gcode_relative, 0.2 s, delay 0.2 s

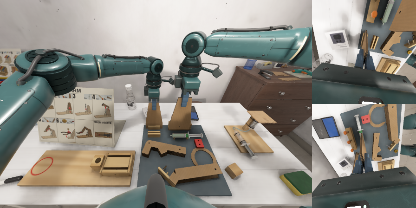R 452 -111 257, -1 -1 -100, -100 0 1, 6. L 529 9 172, -2 0 -100, -100 -1 2, 6. Base. Head 0 38. Camera 115 0 514, 79 0 -62, 0 -100 0

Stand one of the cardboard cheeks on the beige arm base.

T1 G91 G1 X0.0 Y0.0 Z0.0 A0.0 B0.0 C0.0 S0.0
T2 G91 G1 X0.3 Y-0.1 Z15.5 A0.0 B0.0 C0.0 S0.0
